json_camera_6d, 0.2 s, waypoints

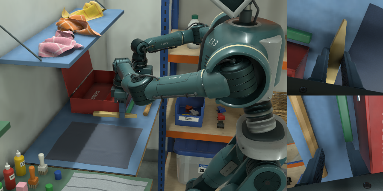R -18 -19 1783, 0 91 42, -98 -8 16, 38. L -85 74 1626, -1 91 42, -11 42 -90, 21. Base. Camera 799, 0 -91 -42
{"right": {"position": [-0.018, -0.019, 1.783], "rotation": [-0.175, 0.413, -0.894, -0.985, -0.077, 0.157], "gripper": 0.038}, "left": {"position": [-0.085, 0.074, 1.626], "rotation": [0.993, 0.059, -0.099, -0.115, 0.421, -0.900], "gripper": 0.021}, "base": [0.000, 0.000, 0.000]}

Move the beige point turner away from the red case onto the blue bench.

{"right": {"position": [-0.021, -0.018, 1.781], "rotation": [-0.174, 0.410, -0.895, -0.984, -0.093, 0.149], "gripper": 0.038}, "left": {"position": [-0.094, 0.077, 1.605], "rotation": [0.989, -0.050, 0.137, 0.146, 0.420, -0.896], "gripper": 0.015}, "base": [0.000, 0.000, 0.000]}
